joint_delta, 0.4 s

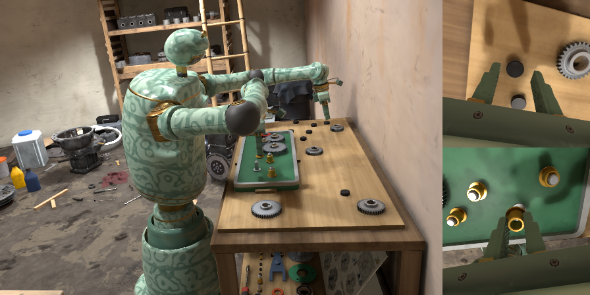R joints 115 37 -91 129 -114 107 -128, 387 -116 109, 0 0 -100, 10 -99 0, 21. L joints 98 42 -78 57 111 -102 46, 677 390 58, 16 0 -99, 0 -100 0, 44. Torso joints 213. Base. Camera 471 -1356 617, -16 92 -36, 99 13 -11

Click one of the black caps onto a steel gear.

R482508492535482488532479 L471497503494475537481500 B500500500
